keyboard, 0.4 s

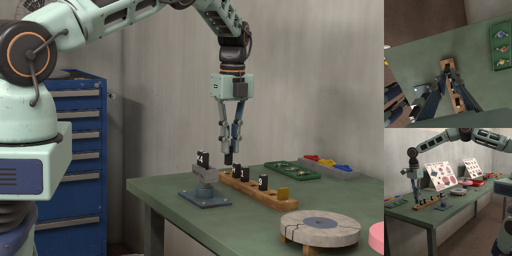R 106 339 1563, 1 100 -1, 88 0 47, 15. Base. Camera 1287, 1 19 98, 100 -3 0

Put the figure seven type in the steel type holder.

> a16 r57 s57 x15
